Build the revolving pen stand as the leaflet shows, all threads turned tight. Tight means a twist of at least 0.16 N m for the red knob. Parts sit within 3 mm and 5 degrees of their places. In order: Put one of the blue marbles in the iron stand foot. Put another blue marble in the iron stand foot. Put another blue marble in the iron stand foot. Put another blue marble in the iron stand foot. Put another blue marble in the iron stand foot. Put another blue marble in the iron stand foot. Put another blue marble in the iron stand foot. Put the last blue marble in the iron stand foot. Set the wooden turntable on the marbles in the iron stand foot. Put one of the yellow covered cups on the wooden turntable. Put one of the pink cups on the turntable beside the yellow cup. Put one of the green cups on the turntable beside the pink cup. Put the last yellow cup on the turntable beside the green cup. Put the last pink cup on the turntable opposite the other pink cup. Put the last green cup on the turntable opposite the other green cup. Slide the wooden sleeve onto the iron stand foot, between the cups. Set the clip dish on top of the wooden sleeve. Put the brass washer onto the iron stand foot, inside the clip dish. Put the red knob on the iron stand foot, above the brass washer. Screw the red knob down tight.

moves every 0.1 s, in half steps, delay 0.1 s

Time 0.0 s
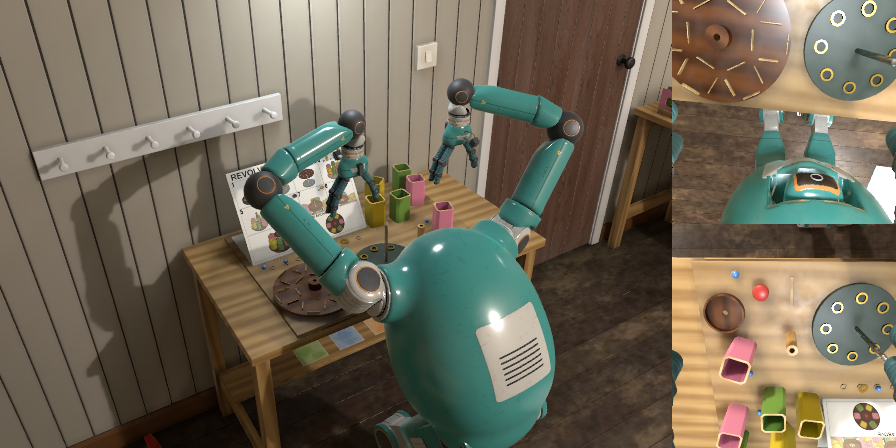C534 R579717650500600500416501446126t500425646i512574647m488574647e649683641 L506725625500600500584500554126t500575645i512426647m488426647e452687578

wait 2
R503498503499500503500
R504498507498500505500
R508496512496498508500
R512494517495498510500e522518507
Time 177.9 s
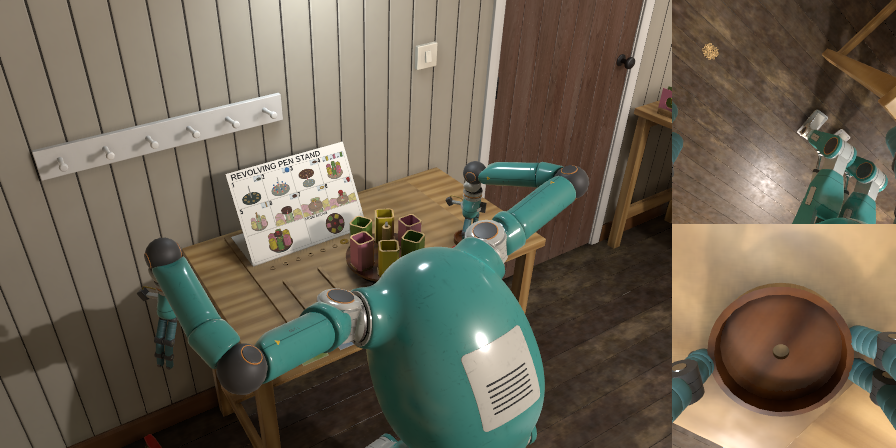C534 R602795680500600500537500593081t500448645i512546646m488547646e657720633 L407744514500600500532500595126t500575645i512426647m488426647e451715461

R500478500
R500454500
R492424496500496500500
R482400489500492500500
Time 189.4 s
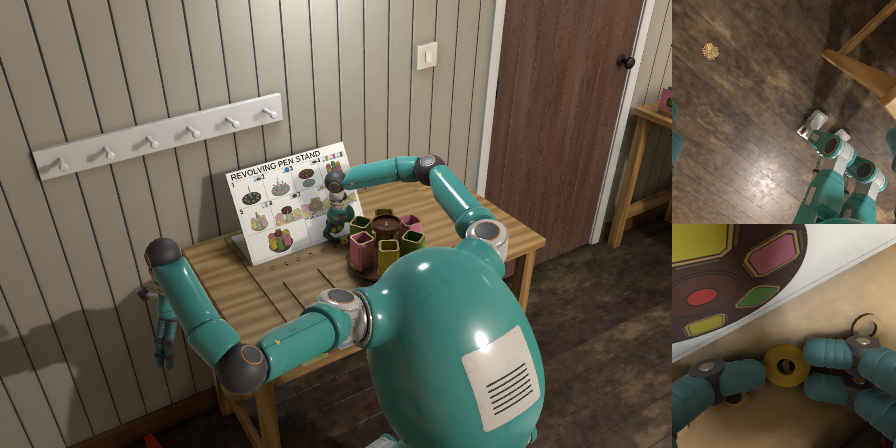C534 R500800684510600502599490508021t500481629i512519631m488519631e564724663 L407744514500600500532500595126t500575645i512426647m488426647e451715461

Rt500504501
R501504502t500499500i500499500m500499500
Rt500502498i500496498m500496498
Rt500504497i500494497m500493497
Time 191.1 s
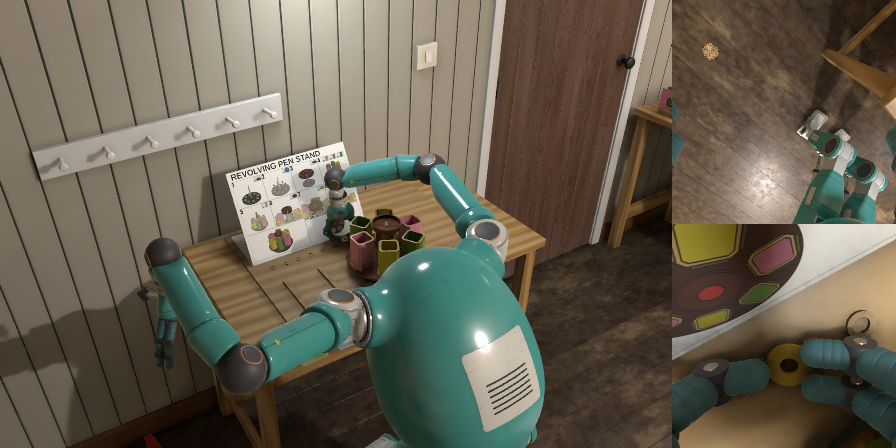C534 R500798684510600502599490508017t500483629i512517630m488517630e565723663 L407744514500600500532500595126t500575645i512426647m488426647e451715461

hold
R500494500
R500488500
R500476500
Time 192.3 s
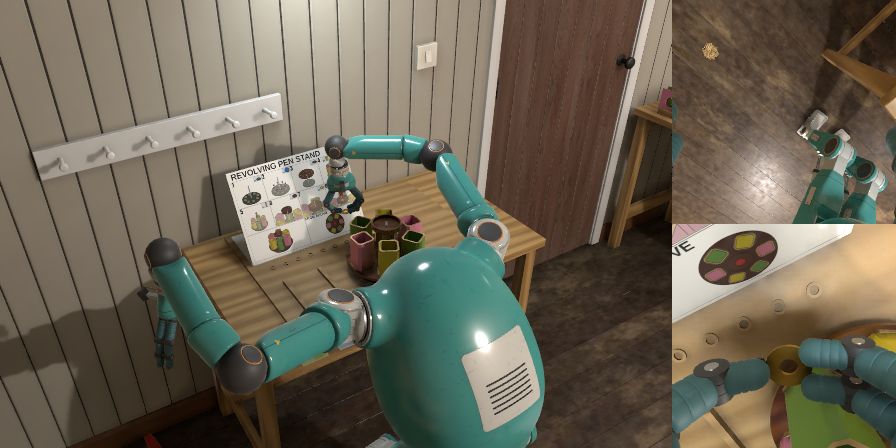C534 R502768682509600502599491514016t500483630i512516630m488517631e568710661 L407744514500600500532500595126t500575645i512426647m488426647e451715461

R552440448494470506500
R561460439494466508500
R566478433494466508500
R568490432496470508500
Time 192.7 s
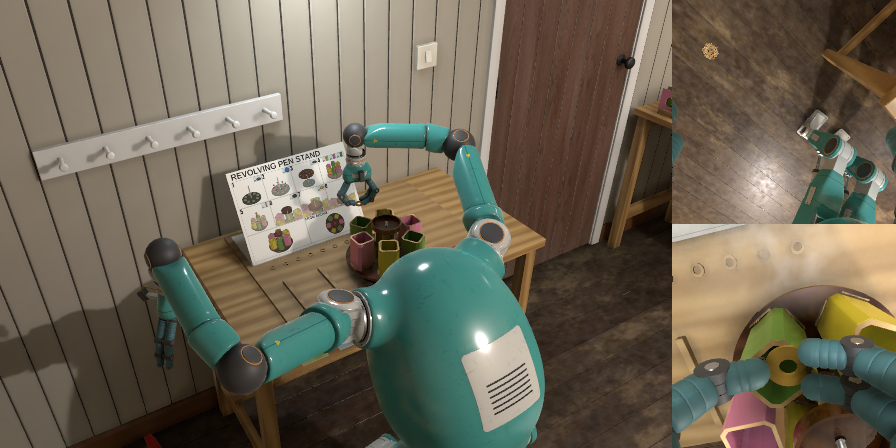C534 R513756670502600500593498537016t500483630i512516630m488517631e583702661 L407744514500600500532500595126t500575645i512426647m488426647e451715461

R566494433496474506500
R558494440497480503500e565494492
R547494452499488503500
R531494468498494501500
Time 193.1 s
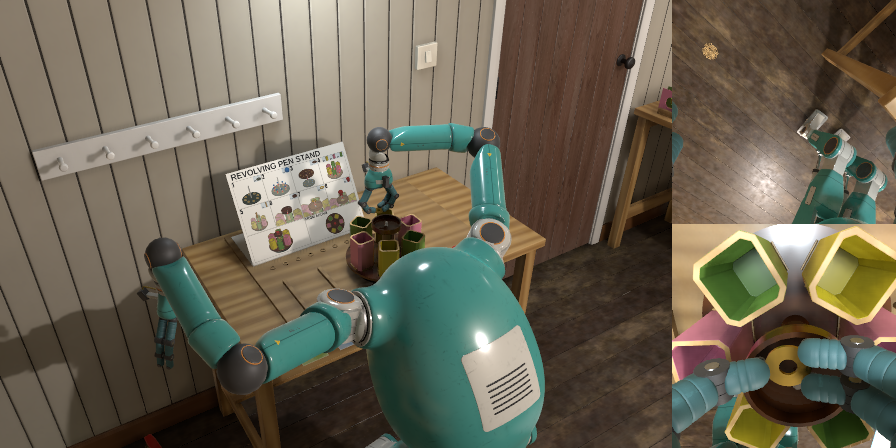C534 R526754656498600498585503553016t500483630i512516630m488517631e601702661 L407744514500600500532500595126t500575645i512426647m488426647e451715461

R517500482
R506516492
R501528497
R500522500
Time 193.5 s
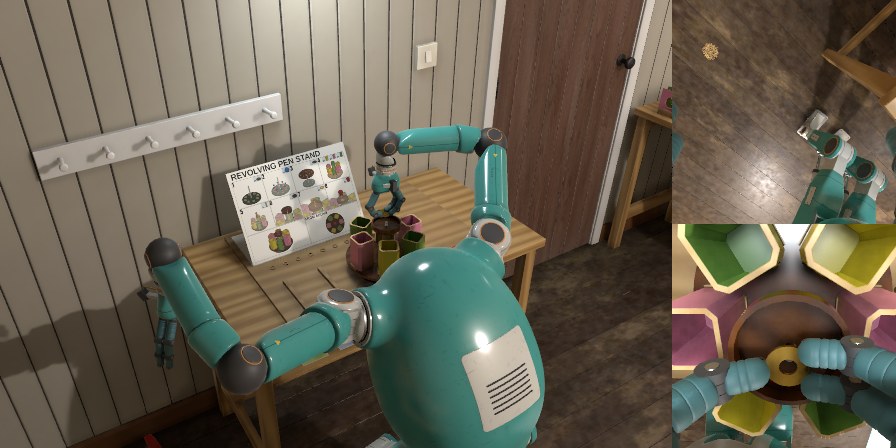C534 R530756652498600498584503554016t500483630i512516630m488517631e605702660 L407744514500600500532500595126t500575645i512426647m488426647e451715461

hold
hold
hold
R504504494
R509510489
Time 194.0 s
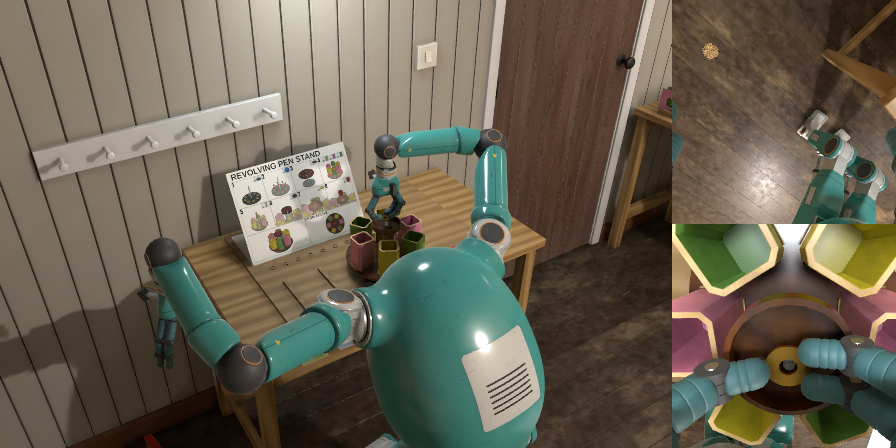C534 R530757652498600497584503554016t500483630i512516630m488517631e605703660 L407744514500600500532500595126t500575645i512426647m488426647e451715461

R506514492
R501514497
R500512500
R500510500
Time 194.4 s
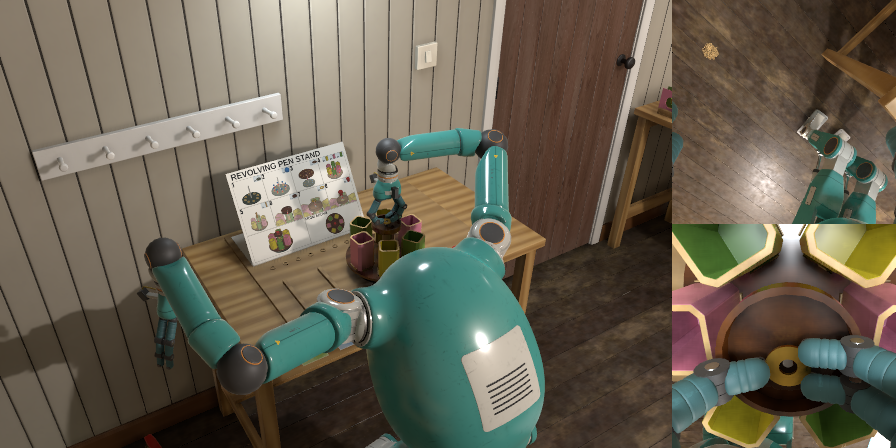C534 R531760651498600497584503554016t500483630i512516630m488517631e606704661 L407744514500600500532500595126t500575645i512426647m488426647e451715461

hold
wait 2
R500498500t500504498i500497499m500496499
Rt500501500i500499500m500499500
R500496500t500498500i500502500m500502500
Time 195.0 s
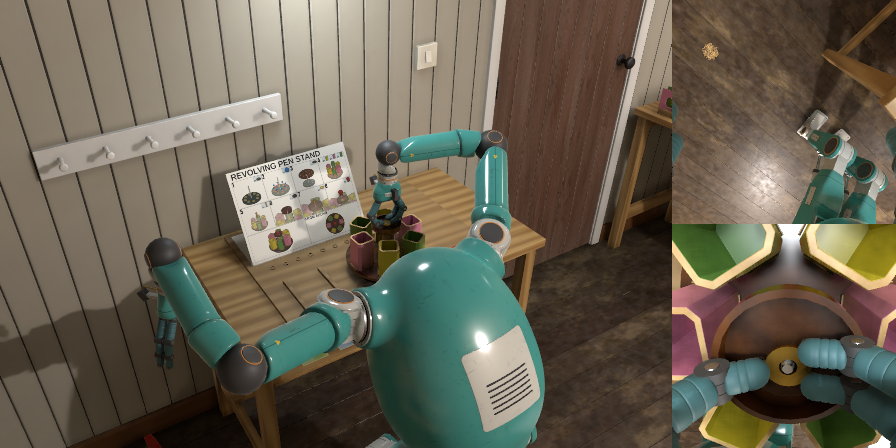C534 R531761651498600497584503554016t500483630i512516631m488517631e606704661 L407744514500600500532500595126t500575645i512426647m488426647e451715461

R500492500t500497500i500503500m500503500
R500478500t500495500i500505500m500505500
R500460500m500504500
R504436501m500502500e502474487
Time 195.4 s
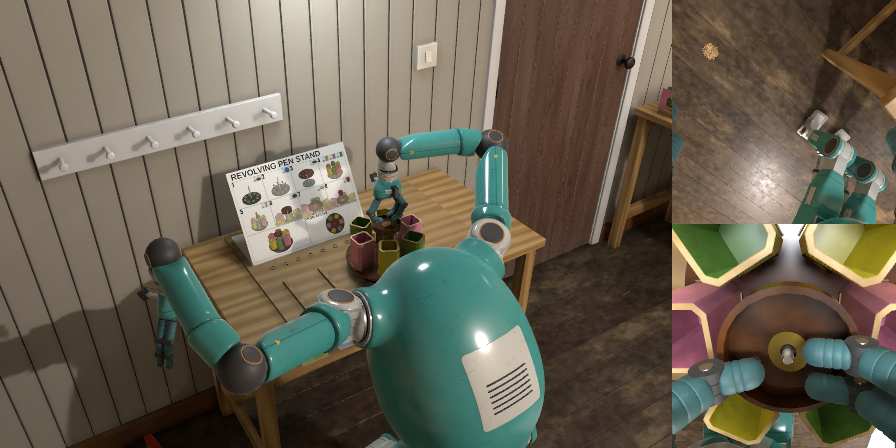C534 R531758651498600497584503554023t500479630i512519631m488520631e606703661 L407744514500600500532500595126t500575645i512426647m488426647e451715461

R513422502t500497500i500503500m500502500
R528434503t500491500i500509500m500508500
R547460507
R572498511502500499500
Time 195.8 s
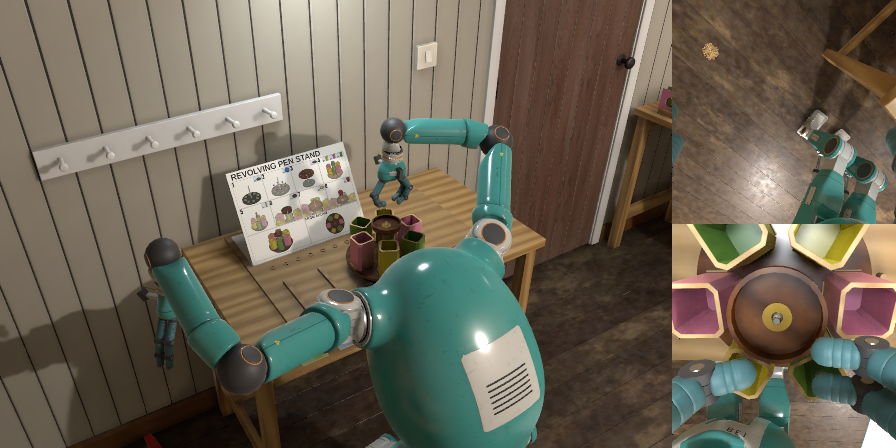C534 R535743651498600497584503554034t500473630i512525631m488525631e609699658 L407744514500600500532500595126t500575645i512426647m488426647e451715461

R591532513
R602558514501500497500
R603576516
R600584514501500497500
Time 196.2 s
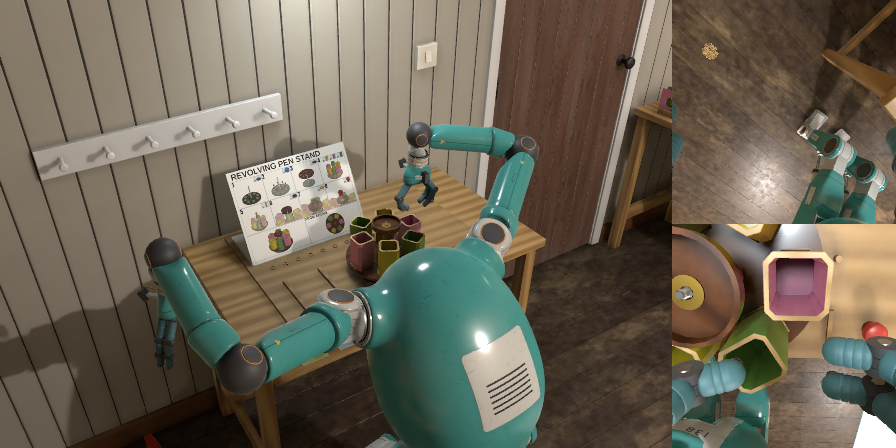C534 R556752654498600498584502554043t500469630i512529631m488529631e627706654 L407744514500600500532500595126t500575645i512426647m488426647e451715461

R596582514
R591578513502502499500
R587572513
R573556511t500500499
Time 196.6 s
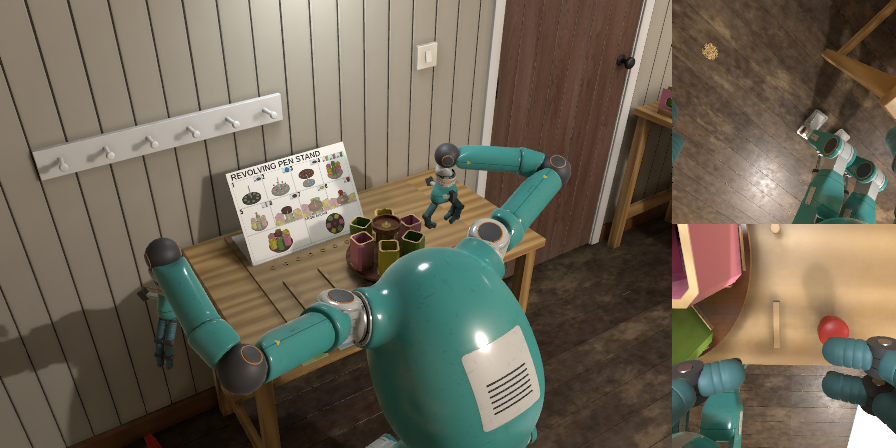C534 R577769657499600499584501554043t500469630i512529631m488530631e648716643 L407744514500600500532500595126t500575645i512426647m488426647e451715461

R560536507e541526454
R540508505
R525492504
R511518502501500497500
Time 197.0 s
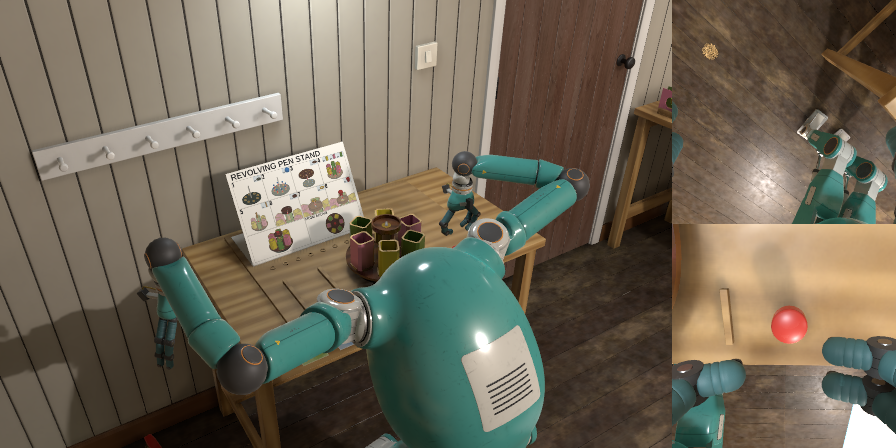C534 R588775658499600500584501554043t500469629i512529631m488530631e658722633 L407744514500600500532500595126t500575645i512426647m488426647e451715461

R503552501
R500562500
R498556501
R498534501
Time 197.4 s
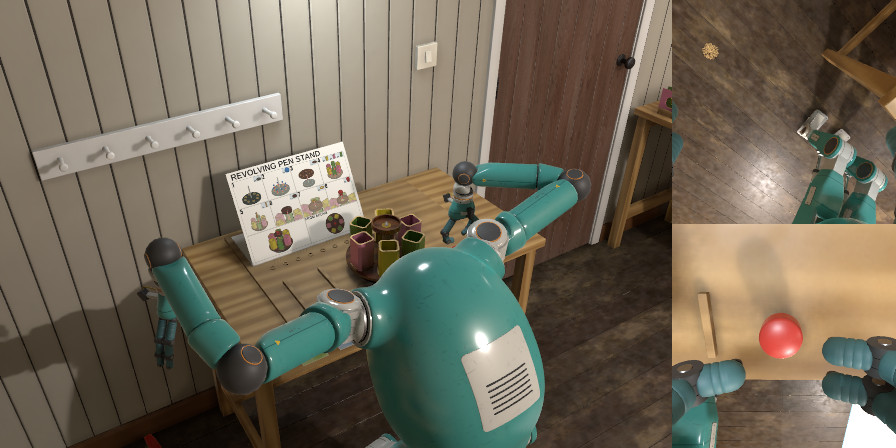C534 R589785659500600500584500554043t500469629i512529631m488530631e659722632 L407744514500600500532500595126t500575645i512426647m488426647e451715461

hold
hold
hold
R497520499
R497538499
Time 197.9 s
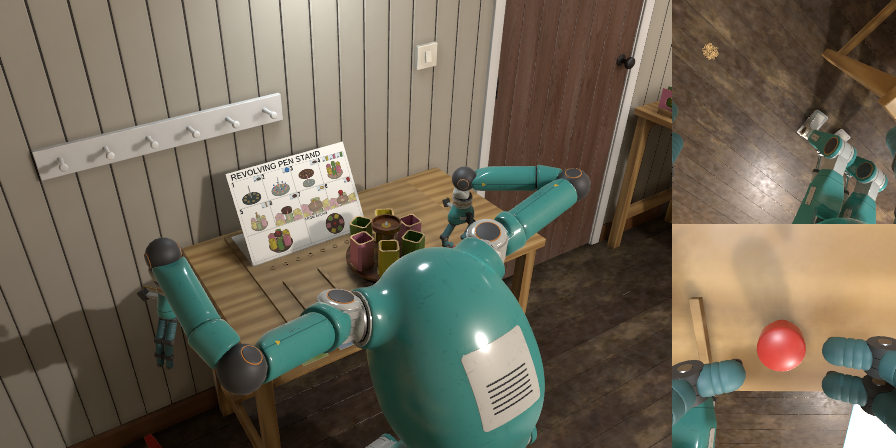C534 R589788659500600500584500554043t500469629i512529631m488530631e658721632 L407744514500600500532500595126t500575645i512426647m488426647e451715461

R498536501
R500524500t500505501i500496500m500495500
R500516500t500506500i500495499m500494499
R500510500501500502500t500505500i500495500
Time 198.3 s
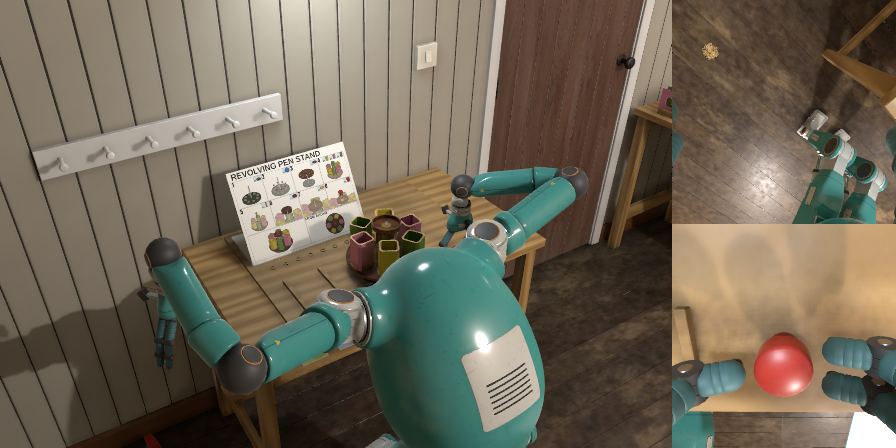C534 R589795658500600500584500554041t500470629i512529631m488529631e657721633 L407744514500600500532500595126t500575645i512426647m488426647e451715461

Rt500503500i500495500m500494500
R500502500t500502500i500495500m500495500
Rt500502500i500495500m500495500
Rt500503500i500495500m500495500
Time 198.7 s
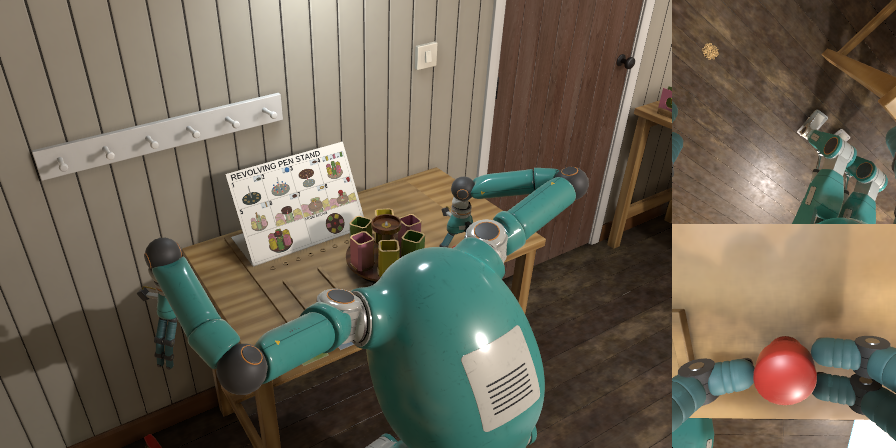C534 R589796658499600500584500554029t500475630i512522631m488522631e657721633 L407744514500600500532500595126t500575645i512426647m488426647e451715461

Rt500499500i500499500m500499500
Rt500501499i500499499m500498499
Rt500504497i500497498m500497498
Rt500506497i500496498m500496498
R500496500m500496498
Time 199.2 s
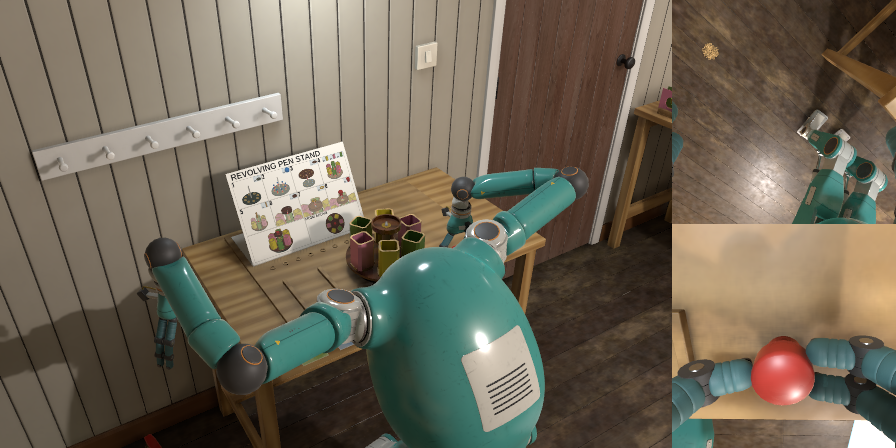C534 R589796659499600500584500554027t500476629i512520630m488520631e657721633 L407744514500600500532500595126t500575645i512426647m488426647e451715461

R499478498t500507498i500494498m500494498
R496456499500496500500e505506496
R487430498500480500500e498506505
R476412498500460500500
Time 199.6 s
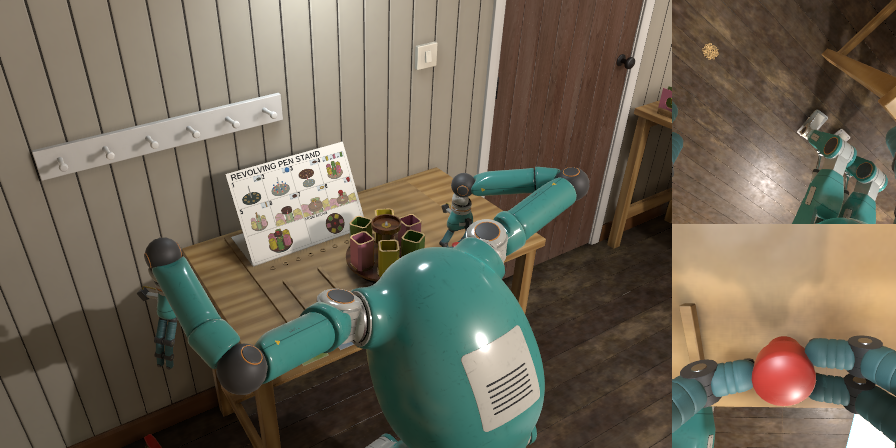C534 R588791658499600500584500555025t500477629i512520630m488519630e658722633 L407744514500600500532500595126t500575645i512426647m488426647e451715461

R465412495499440498500
R453422493499430498500
R447434493500426500500
R444446492500426500500
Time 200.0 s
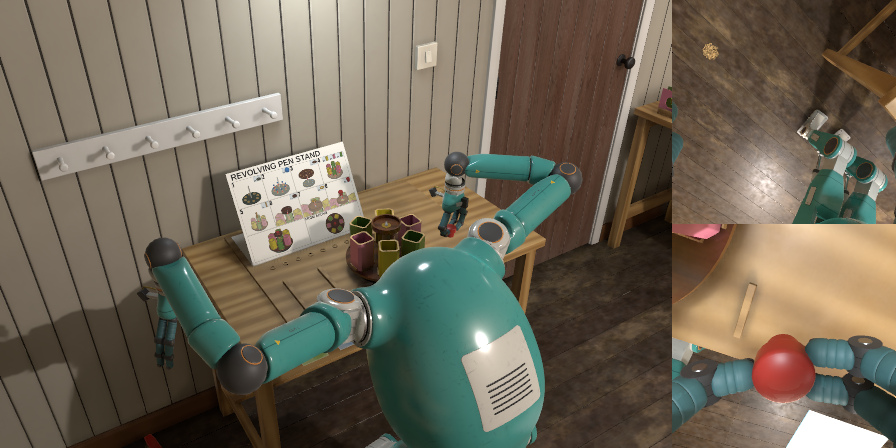C534 R581773657500600500555500583025t500477629i512520630m488518630e653719639 L407744514500600500532500595126t500575645i512426647m488426647e451715461

R442454492500426500500
R440460493500426500500
R440464491500426500500
R438466492500426500500e441468531
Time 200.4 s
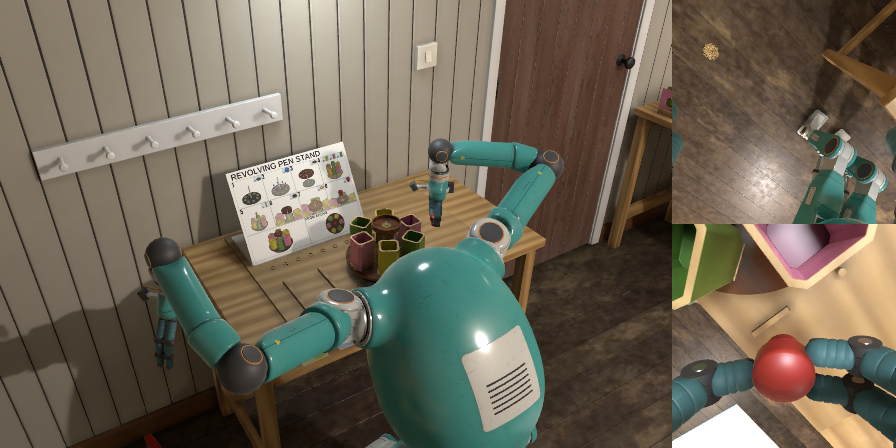C534 R568762656500600500501500600025t500477629i512520630m488518630e641713648 L407744514500600500532500595126t500575645i512426647m488426647e451715461

R435468490500426500500
R431468490500426500500
R427468489500426500500
R423464491501428502500
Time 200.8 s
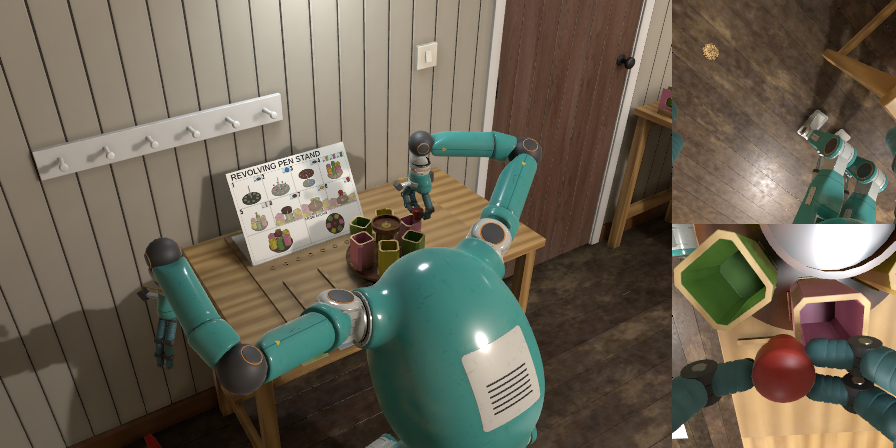C534 R553755654501600500448501585025t500477629i512520630m488518630e627707655 L407744514500600500532500595126t500575645i512426647m488426647e451715461

R418460490501434502500e417470516
R420460487500444500500e417468510
R442468490500468500500
R467482496
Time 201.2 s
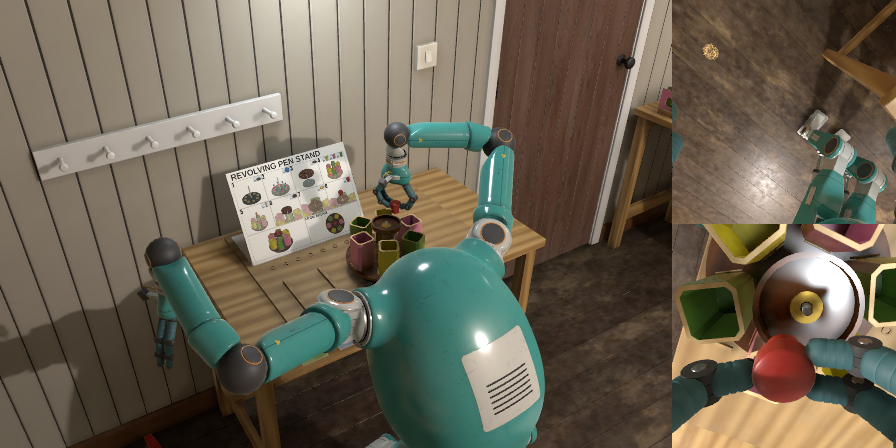C534 R536747651501600500413501550025t500477629i512520630m488518630e609700659 L407744514500600500532500595126t500575645i512426647m488426647e451715461

R487508500
R497528499501500502500
R500524500
hold
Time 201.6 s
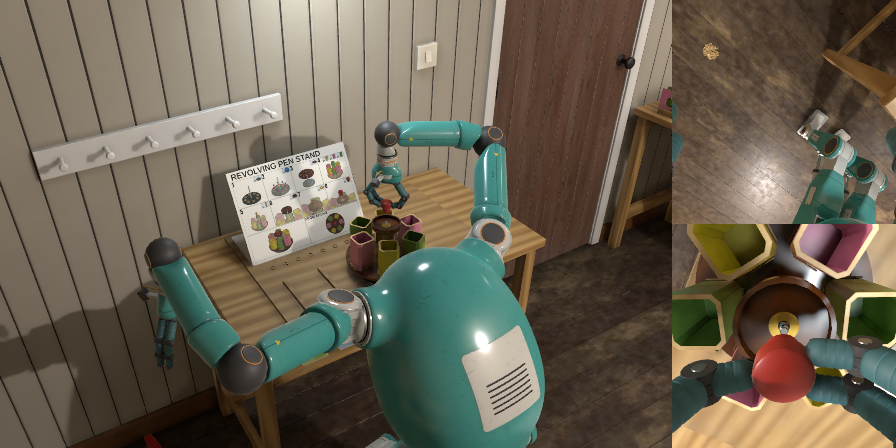C534 R531747651500600500411500546025t500477629i512520630m488518630e604700659 L407744514500600500532500595126t500575645i512426647m488426647e451715461

hold
hold
R503518501
R503534501501500502500
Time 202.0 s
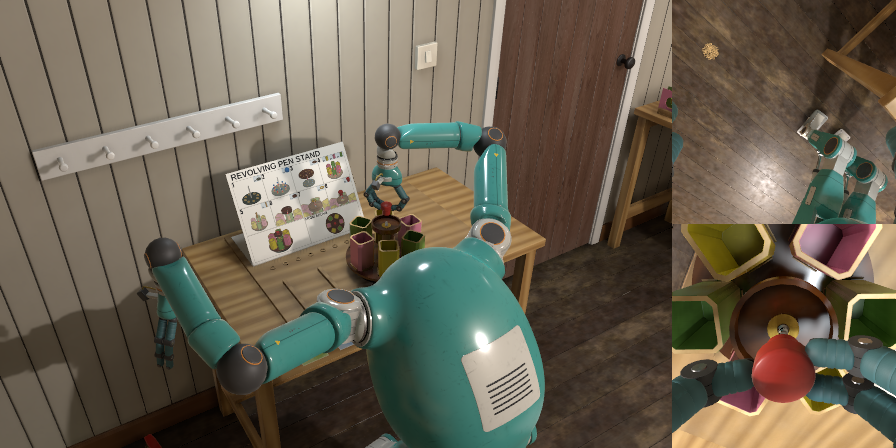C534 R531749651500600500411500546025t500477629i512520630m488518630e605701660 L407744514500600500532500595126t500575645i512426647m488426647e451715461

R501532502
R500520500
R500510500
hold
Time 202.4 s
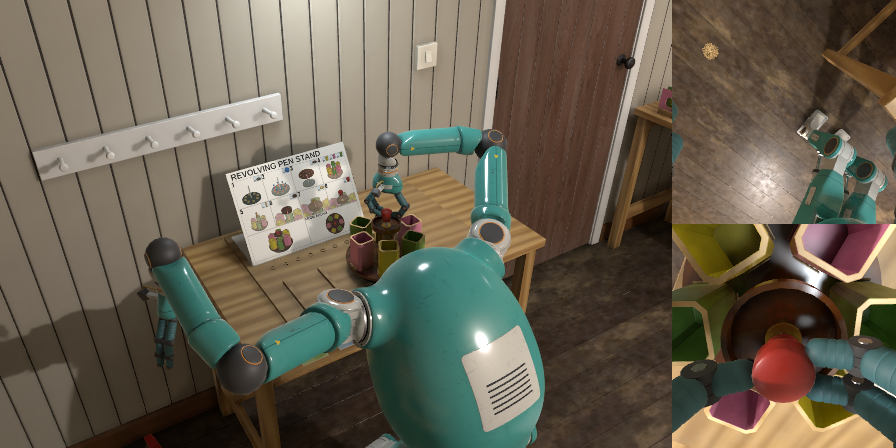C534 R532755651499600500411499546025t500477629i512520630m488518630e606703661 L407744514500600500532500595126t500575645i512426647m488426647e451715461

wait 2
R500502500
hold
R501506502
R501510502
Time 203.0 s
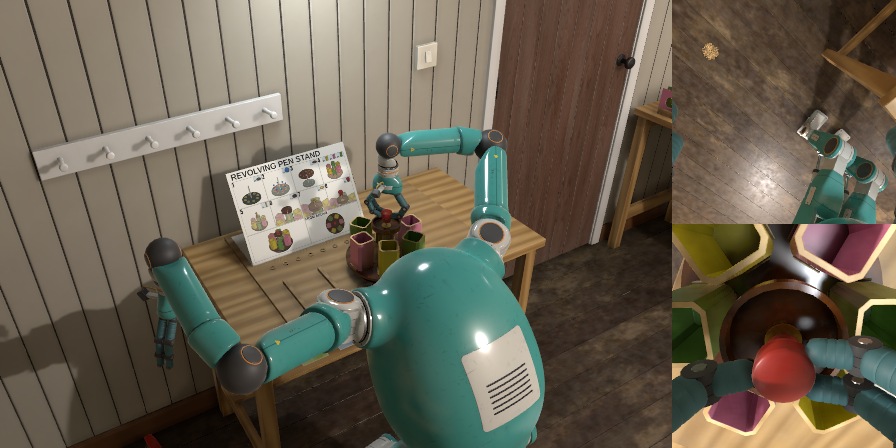C534 R532755651499600500411499546025t500477629i512520630m488518630e606704661 L407744514500600500532500595126t500575645i512426647m488426647e451715461

R500512500
R499510498
R500508500
R500506500
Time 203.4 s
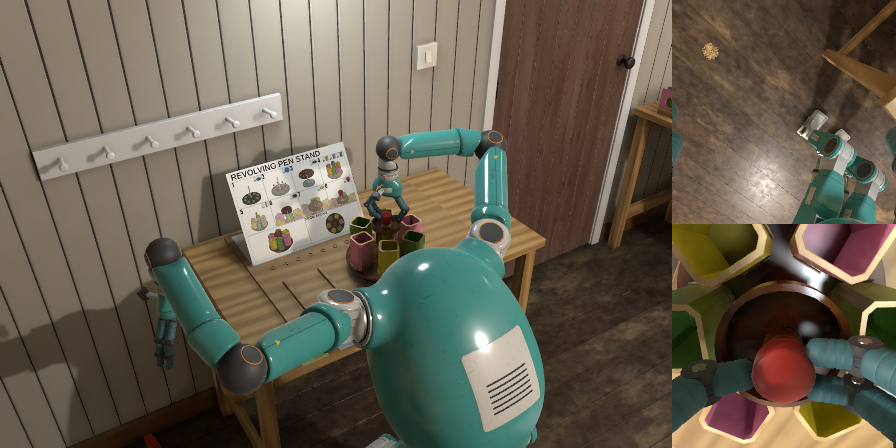C534 R532757651499600500411499546025t500477629i512520630m488518630e606704661 L407744514500600500532500595126t500575645i512426647m488426647e451715461

R500500500
hold
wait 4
R501500502500546500500
R501500502500592500500
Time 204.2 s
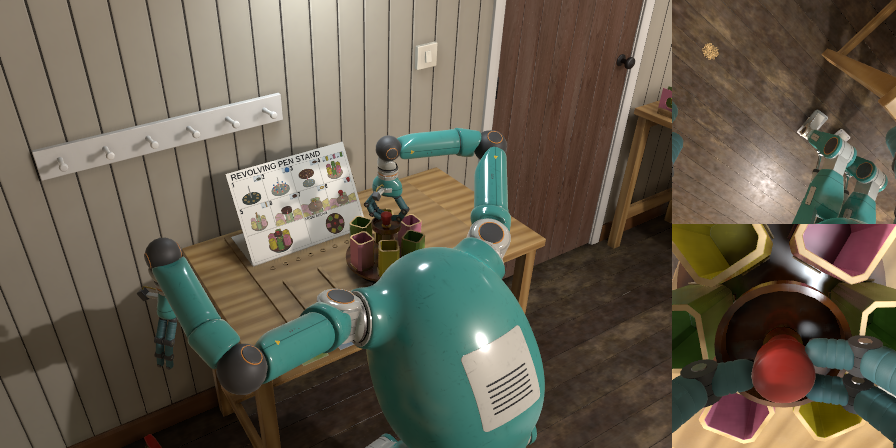C534 R532757651499600500413499550025t500477629i512520630m488518630e606704661 L407744514500600500532500595126t500575645i512426647m488426647e451715461

R500500500498606501500e504486492
R500500500498608501500
R501500502498608501500
R501500502498608501500e502486493
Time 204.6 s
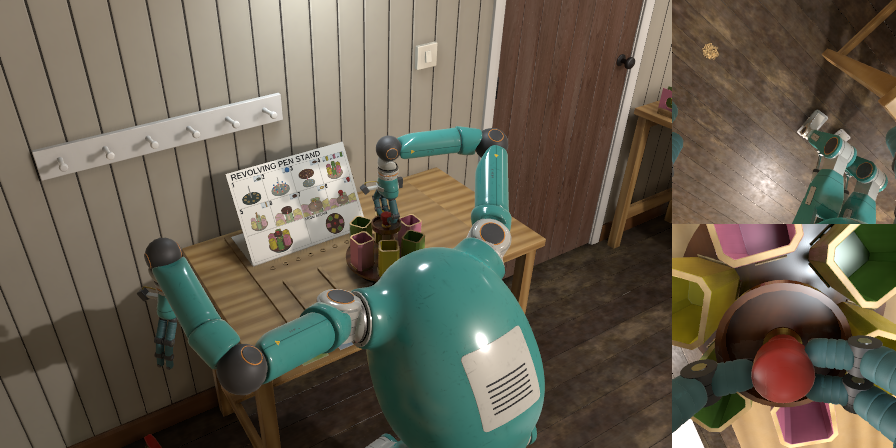C534 R532757651499600500475499597025t500477629i512519630m488518630e606702660 L407744514500600500532500595126t500575645i512426647m488426647e451715461

R499500503498610501500
R499500503500610500500
R499500503500610500500e501484491
R499500503498608501500e501492496
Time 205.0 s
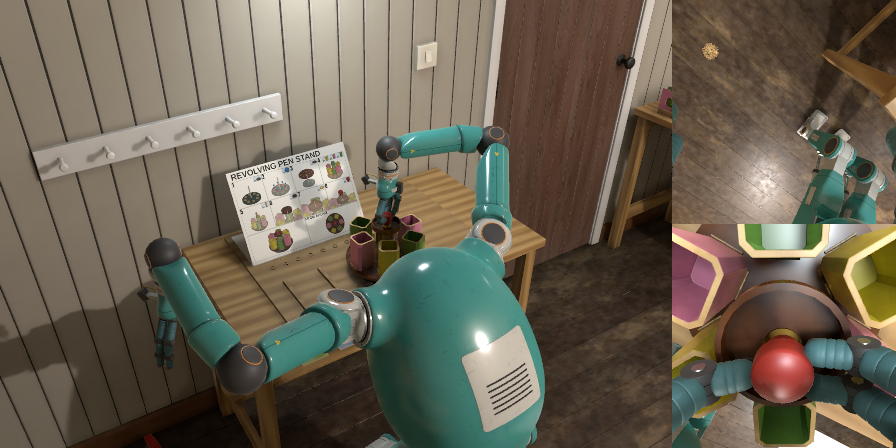C534 R532757651499600501554500584025t500476630i512519630m488518630e606700659 L407744514500600500532500595126t500575645i512426647m488426647e451715461

R499500503498608501500
R499500503498610501500
R499500503498610501500e501504502
R499500504498610501500
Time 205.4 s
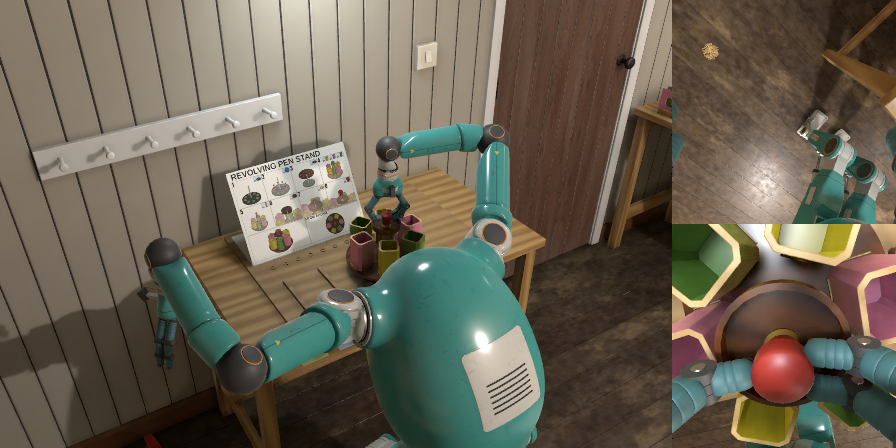C534 R532757651499600500598501518025t500476630i512519630m488518630e606698658 L407744514500600500532500595126t500575645i512426647m488426647e451715461

R499500504498610501500
R499500504500608500500
R501500504500608500500e501504502
R501500504498610501500
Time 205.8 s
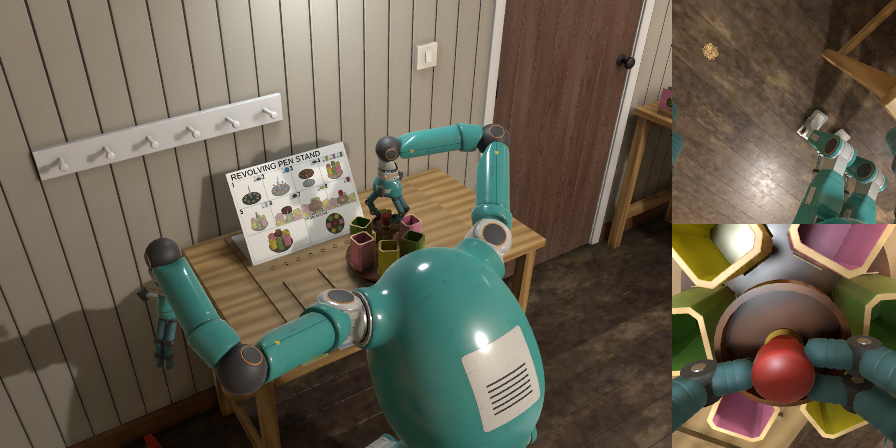C534 R531757651499600501580501441025t500477630i512519630m488518630e606698658 L407744514500600500532500595126t500575645i512426647m488426647e451715461

R501500504498610501500
R501500504498610501500e503502501
R501500504498608501500
R503500503498610501500
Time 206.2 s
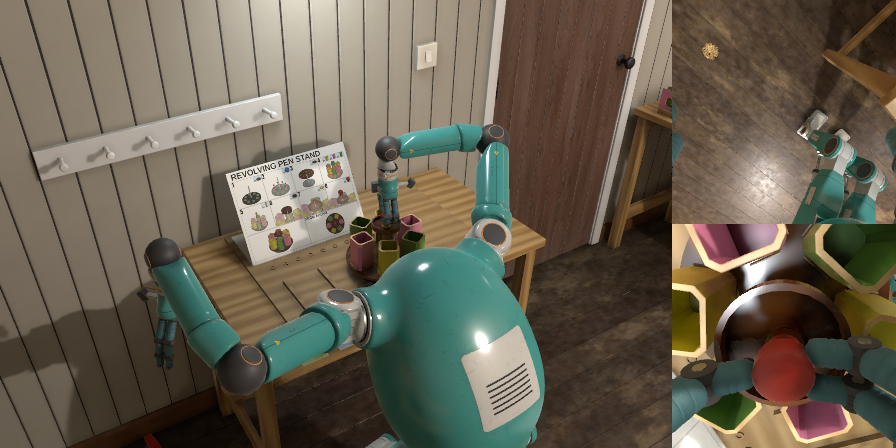C534 R531757651499600500511501401025t500477630i512519630m488519631e606698658 L407744514500600500532500595126t500575645i512426647m488426647e451715461

R503500503498610501500e503504501
R503500503498608501500t500505498i500495498m500496498
R503500501498608501500t500502499i500498499m500499499
R503500501500594500500t500499500i500501500m500501500
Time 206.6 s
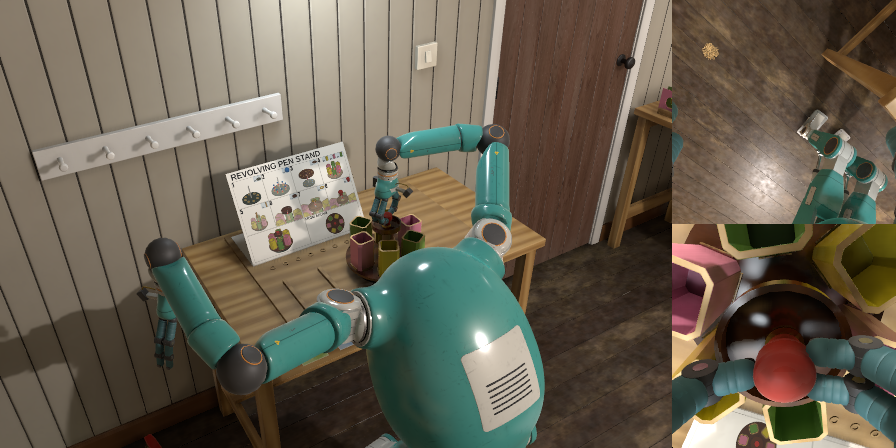C534 R531757651499600500435499424025t500477630i512520630m488519631e606698658 L407744514500600500532500595126t500575645i512426647m488426647e451715461

R503500501500518500500t500497500i500502500m500502500
R501500502500436500500t500496500i500503500m500503500
R501500502502398499500t500495500i500504500m500504500e498510505
R500500500502390499500t500498500
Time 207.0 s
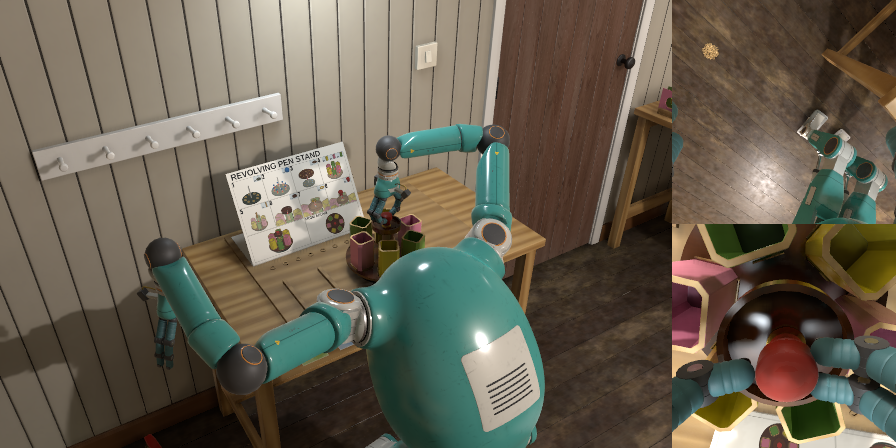C534 R532757651499600501439500421032t500474630i512523631m488522631e607699658 L407744514500600500532500595126t500575645i512426647m488426647e451715461

R501500497502390499500t500499500
R500500500502390499500m500502500e500510506
R500500500502390499500
R500500500502390499500t500501500
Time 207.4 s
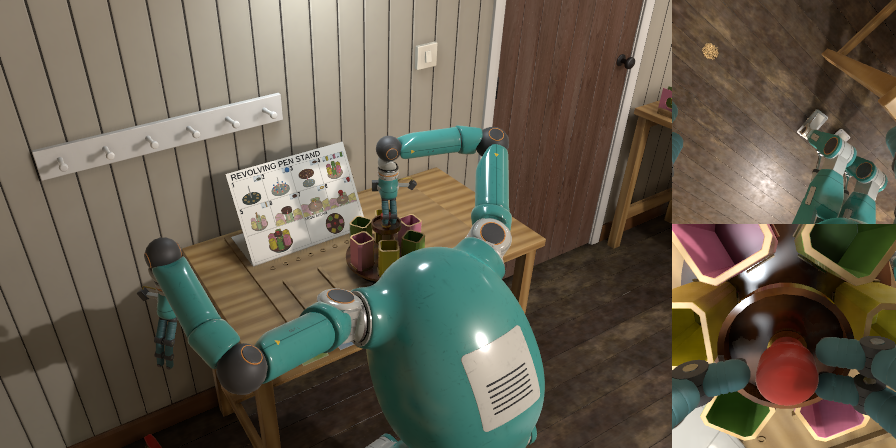C534 R532757651499600501517501401036t500472630i512526631m488525631e606701659 L407744514500600500532500595126t500575645i512426647m488426647e451715461

R500500500500392500500e499512504
R500500500500392500500
R500500500502390499500
R500500500502390499500e496510506
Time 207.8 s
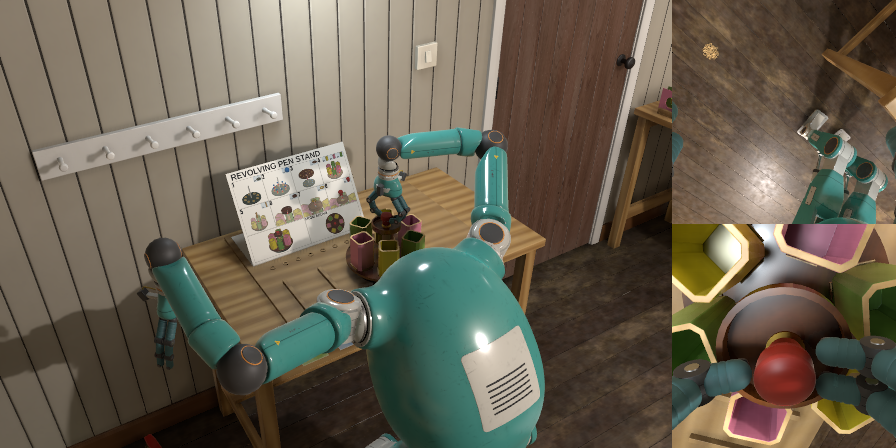C534 R532757651499600500584501445035t500473629i512526631m488526631e606704661 L407744514500600500532500595126t500575645i512426647m488426647e451715461

R500500500502390499500
R500500500503390501500
R500502500502390499500e499510504
R500500500502392499500
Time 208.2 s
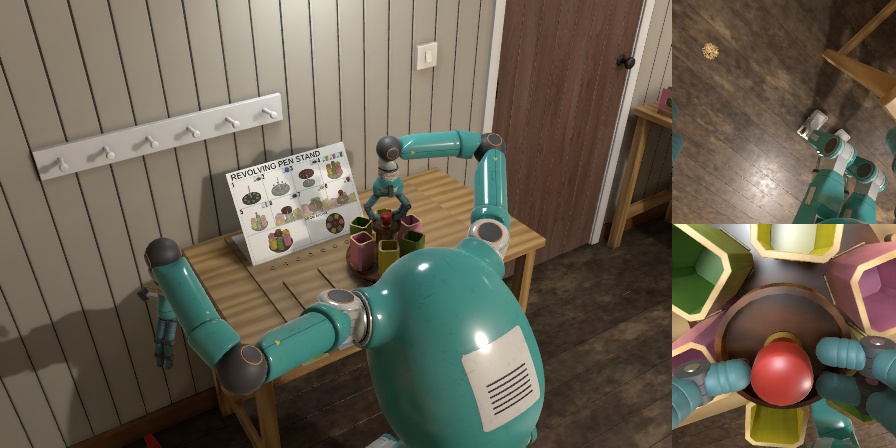C534 R532757651499600501597501525035t500473629i512526631m488526631e606707662 L407744514500600500532500595126t500575645i512426647m488426647e451715461

R500498500502390499500
R500500500502390499500e498512505
R500500500502390499500
R500500500502390499500
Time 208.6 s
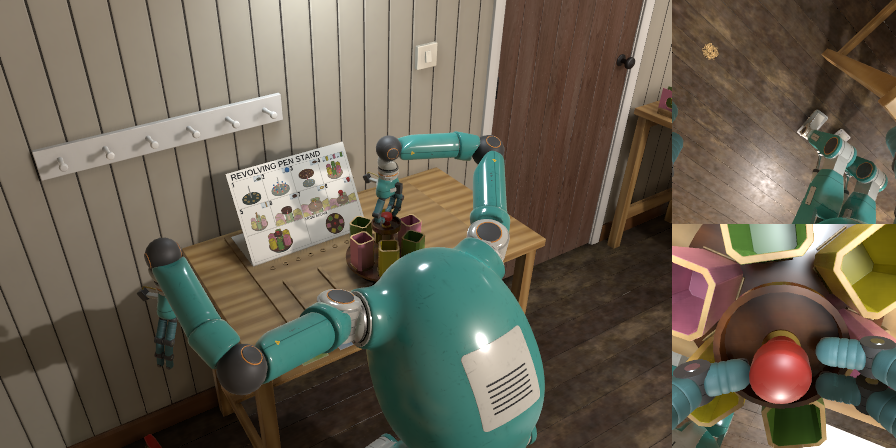C534 R532757651499600501547500588035t500473630i512526631m488526631e605709663 L407744514500600500532500595126t500575645i512426647m488426647e451715461

R500500500502390499500e499510504
R500500500502390499500
R500500500502390499500
R500502500500392500500e498514505
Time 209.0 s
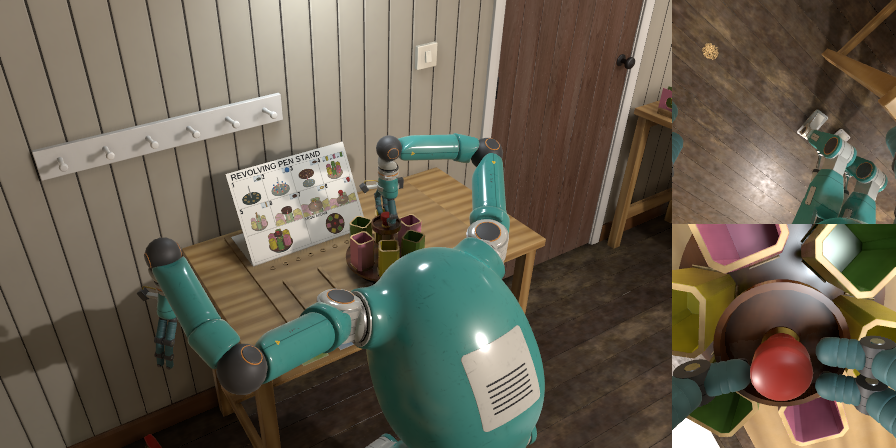C534 R532757651499600501467499594035t500473630i512526631m488526631e604712664 L407744514500600500532500595126t500575645i512426647m488426647e451715461

R500500500502390499500
R500500500502390499500t500504500i500496500m500495500e497508503
R500500500502390499500t500505500i500495500
R500500500502398499500i500495500m500494500
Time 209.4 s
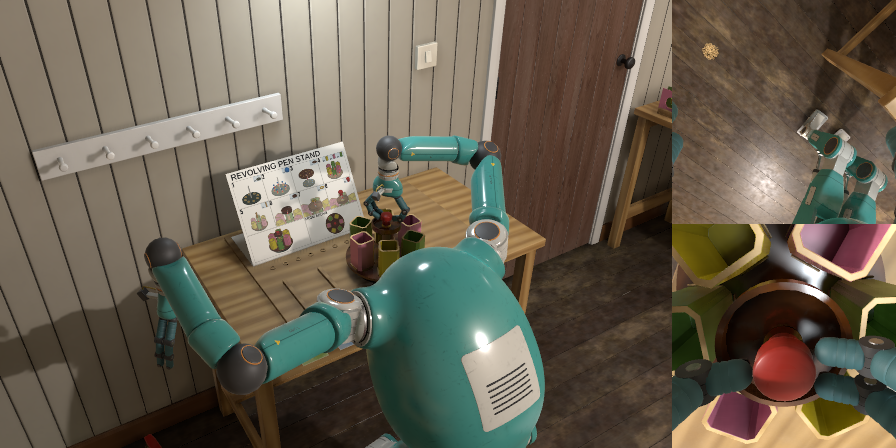C534 R532757651499600501408499539032t500475630i512524631m488524631e604715665 L407744514500600500532500595126t500575645i512426647m488426647e451715461

R500500500502436499500t500498500i500495500m500494500
Ri500500499m500494500
R500500500t500501499i500498499m500499499
Rt500504498i500496498m500498498
